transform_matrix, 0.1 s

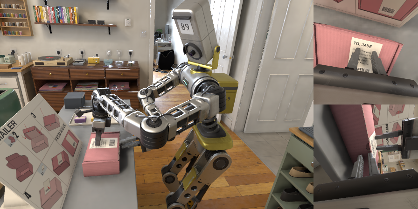R 409 165 51, 97 5 -23, 23 1 97, 14. L 517 173 79, 15 1 -99, 6 -100 0, 30. Base. Camera 348 918 574, -10 -91 -40, -100 9 4
right matrix: -0.056 0.227 0.972 0.409 0.998 0.014 0.055 0.165 -0.001 0.974 -0.228 0.051; gripper: 0.014
left matrix: 0.987 0.061 0.150 0.517 0.060 -0.998 0.010 0.173 0.151 -0.001 -0.989 0.079; gripper: 0.030
base: 0.000 0.000 0.000

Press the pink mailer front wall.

right matrix: -0.054 0.229 0.972 0.410 0.999 0.015 0.052 0.165 -0.003 0.973 -0.229 0.051
left matrix: 0.989 0.060 0.137 0.495 0.059 -0.998 0.011 0.173 0.138 -0.003 -0.990 0.075
